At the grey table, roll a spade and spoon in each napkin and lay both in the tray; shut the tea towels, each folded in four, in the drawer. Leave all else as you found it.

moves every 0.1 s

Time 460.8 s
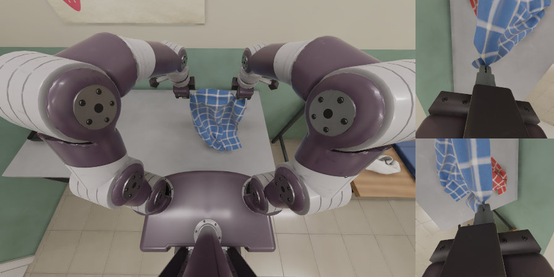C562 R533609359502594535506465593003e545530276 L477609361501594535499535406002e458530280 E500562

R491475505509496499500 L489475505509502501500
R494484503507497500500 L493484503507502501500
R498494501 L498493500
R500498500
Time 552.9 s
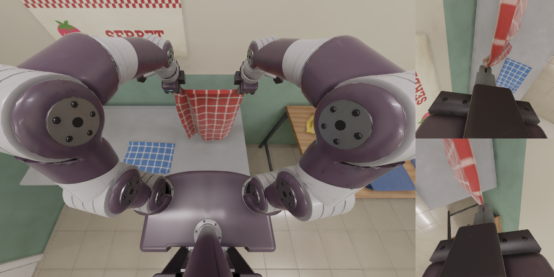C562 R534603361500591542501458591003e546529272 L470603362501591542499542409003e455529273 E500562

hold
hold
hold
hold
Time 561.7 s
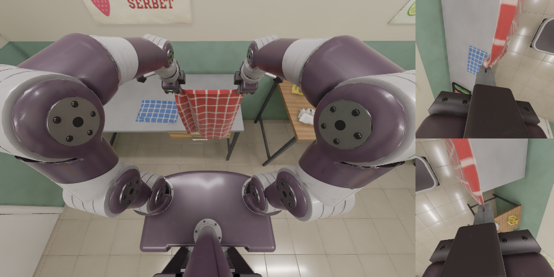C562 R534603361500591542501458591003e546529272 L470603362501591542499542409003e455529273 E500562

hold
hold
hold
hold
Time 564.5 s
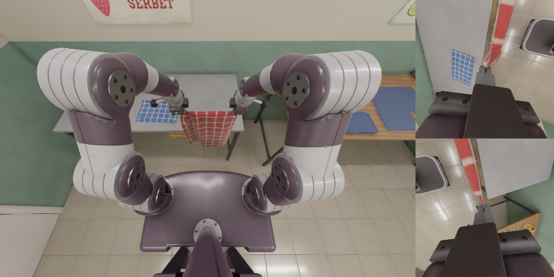C562 R534639359497595530502470596003e543536291 L469639360505595530499530405003e457535292 E500562

R500539498497500501500 L500539498497500500500
R500539497498500500500 L500539498497500500500
R500538498498500500500 L500539498497500500500
R500539499497500500500 L500539498497500500500
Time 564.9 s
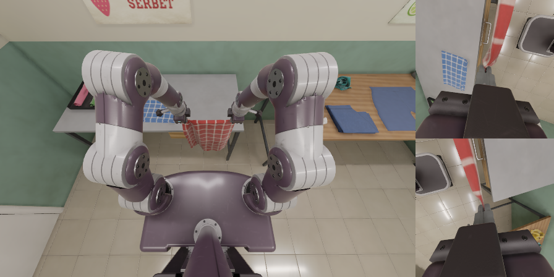C562 R534657359497597525502475597003e542543303 L469657360504597525499525403003e459543304 E500562

R500541499497500499500 L500540499497500500500
R500540499497500499500 L500540499497500501500
R500540499497500500500 L500540499498500501500
R500541499498500500500 L500540499498500500500
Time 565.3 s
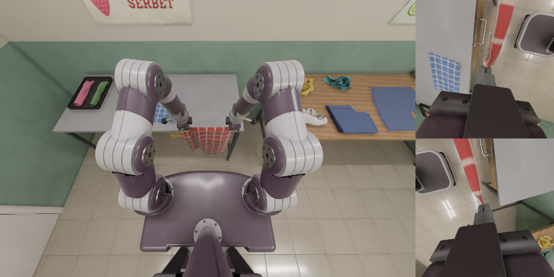C562 R534676359497598520501480598003e540555315 L469676360504598521499521402003e462555316 E500562

R500539499498500499500 L500539499497500500500
R500538499498500499500 L500538500
R500538503 L500539503
R500538506 L500538506
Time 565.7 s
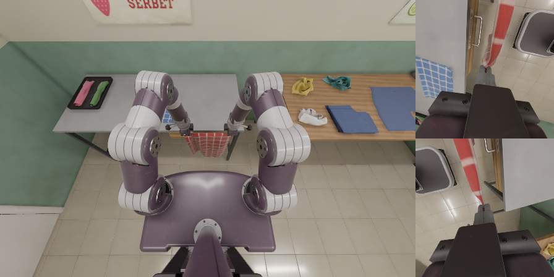C562 R534693360498598517501483598003e539569325 L469694361503598518499518402003e463569326 E500562

R501538510502500500500 L500537510501500500500
R501537514 L500537514502500500500
R501532516502500500500 L501532517503500500500
R500527518503500500500 L501527518503500500500
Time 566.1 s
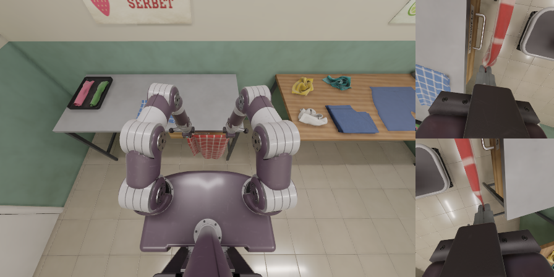C562 R534710366498598519501481598003e539586331 L469710367503598520499520402003e464585333 E500562

R500520522505500500500 L500521522504500500500
R501516525506501500500 L500516525506500499500
R501513528507501501500 L501513528507500499500
R501511531507500501500 L501511530507500499500
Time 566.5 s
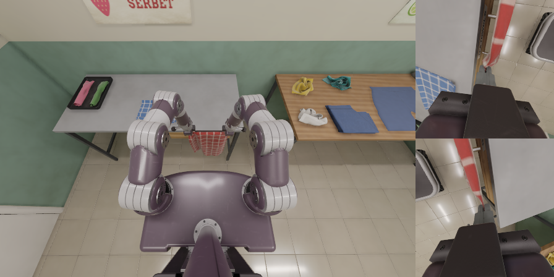C562 R535718378497596527502473596003e539597333 L470718379504596527499528404003e463596336 E500562

R501508533507500500500 L500508532506500499500
R501506534507500500500 L500505534507500499500
R501502535508500500500 L500502534508500499500
R501500534508500501500 L500500534508500499500
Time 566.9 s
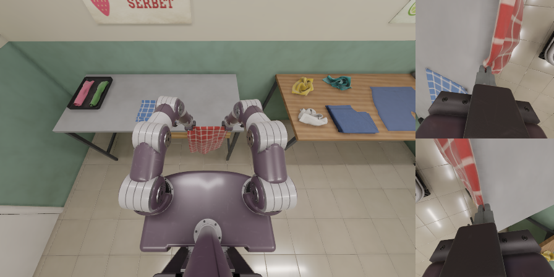C562 R535721392497593537502463593003e540606335 L470721393505593537500537407003e462605338 E500562

R501499534508500501500 L500499535508500499500
R501499535508500500500 L500499535509500499500
R500498530508500500500 L500499529509500499500
R500497523508500501500 L500497523508500499500
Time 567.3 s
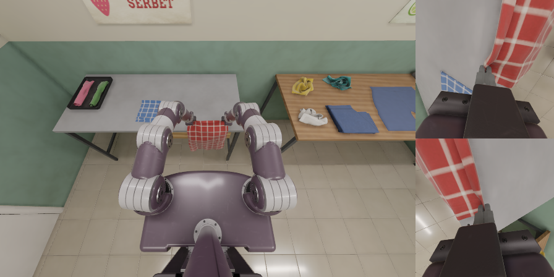C562 R535721406496588547502453588003e541613337 L470721407506588547500547412003e462613339 E500562

R500497513506500501500 L500496512
R500497504503500500500 L500497503502500500500
hold
R500498499
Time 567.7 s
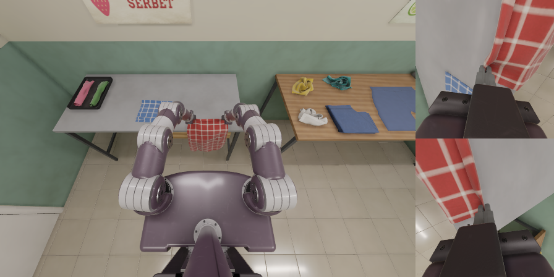C562 R535721409496587550502450587003e541615337 L470721409506586550500550413003e461614340 E500562

L500499499
hold
hold
hold
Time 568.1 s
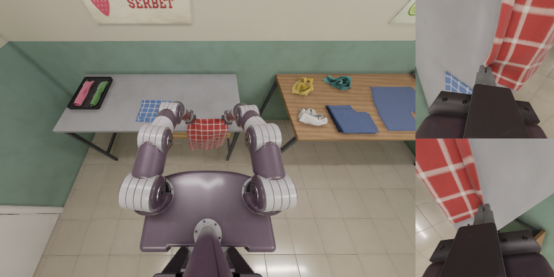C562 R535721409496587550502450587003e541616337 L470721409506587550500550413003e461614340 E500562

hold
hold
R500498499
hold
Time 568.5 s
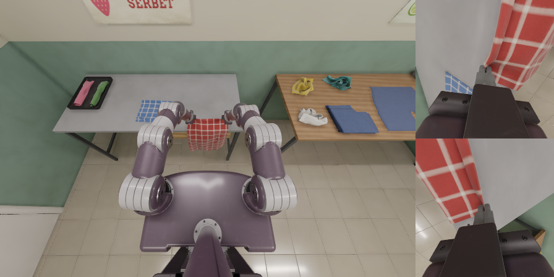C562 R535721409496587550502450587003e541616337 L470721409506587550500550413003e461614340 E500562

hold
hold
hold
hold
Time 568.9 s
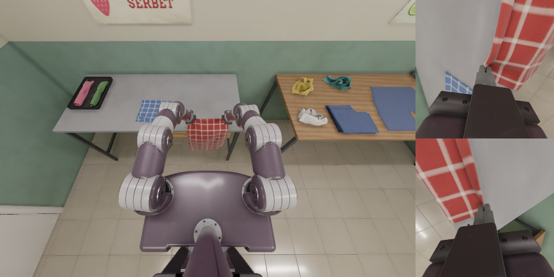C562 R535721409496587550502450587003e541616337 L470721409506587550500550413003e461614340 E500562

hold
hold
hold
hold
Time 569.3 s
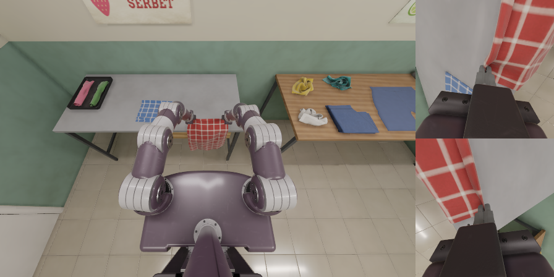C562 R535721409496587550502450587003e541616337 L470721409506587550500550413003e461614340 E500562

hold
hold
hold
hold
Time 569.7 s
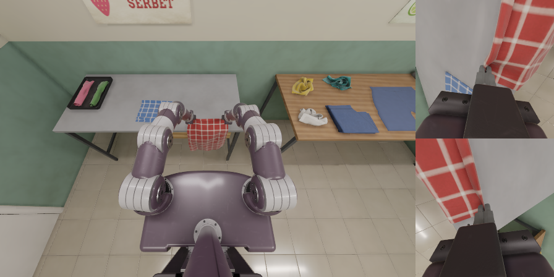C562 R535721409496587550502450587003e541616337 L470721409506587550500550413003e461614340 E500562

hold
hold
hold
hold
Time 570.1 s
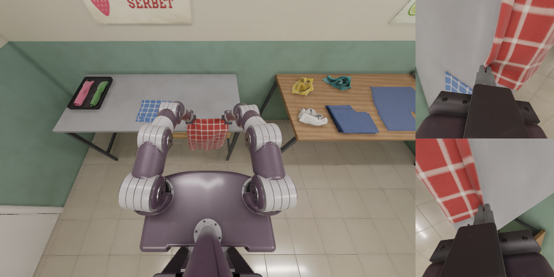C562 R535721409496587550502450587003e541616337 L470721409506587550500550413003e461614340 E500562

hold
hold
hold
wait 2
B502500500
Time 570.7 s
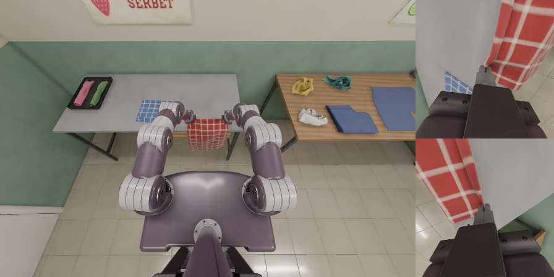C562 R535721409496587550502450587003e541616337 L470721409506587550500550413003e461614340 E500562

B506500500
B513500500
B521500500
B528500500
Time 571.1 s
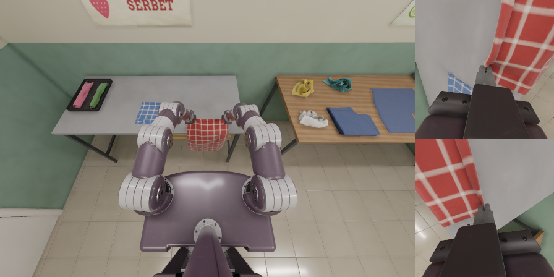C562 R535720410496586550502450587003e541616337 L470721410506586550500550413003e461615339 E500562

L500500501 B535500499
B541499499
B545499500
B550500500
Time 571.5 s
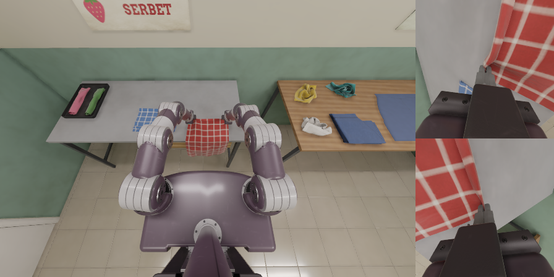C562 R535721409496587550502450587003e541616335 L470721410506586550500550413003e461614337 E500562

B553500499
B557499499
B558499499
B559500499
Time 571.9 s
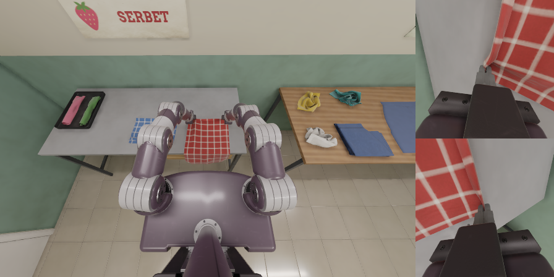C562 R535721409496587550502450587003e541616334 L470721410506587550500550413003e461614336 E500562

B558500500
B557500500
L500498498 B556499499
B554499499
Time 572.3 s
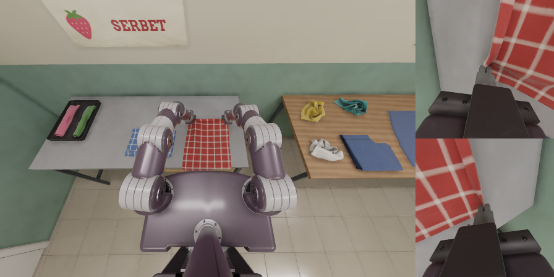C562 R535721409496586550502450587003e541616334 L470721409506586550500550413003e462614337 E500562

B549500500
B545500500
B540500499
B534500499
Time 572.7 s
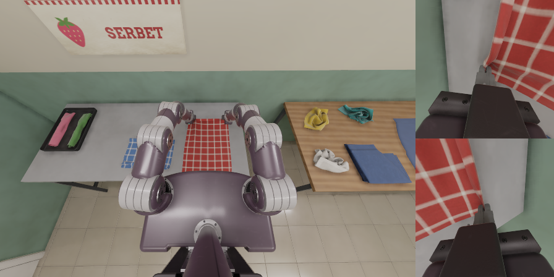C563 R535721408496587550502450587003e541615334 L470721409506587550500550413003e461614337 E500562

B528500500
B521500500
B513500500
B506500500
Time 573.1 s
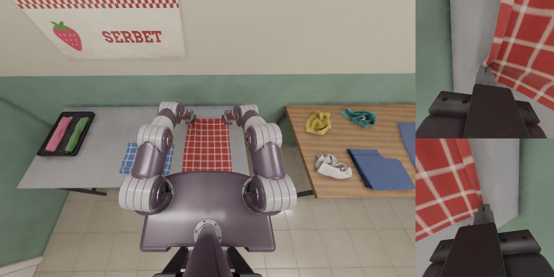C563 R535721408496587550502450587003e541615335 L470721408506587550500550413003e461614338 E500562

hold
hold
hold
hold
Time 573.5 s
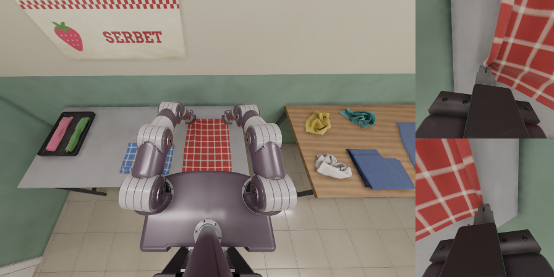C562 R535721409496587550502450587003e541616337 L470721410506586550500550413003e461614340 E500562

hold
hold
hold
R499493492498500500500 L500493492498500500500
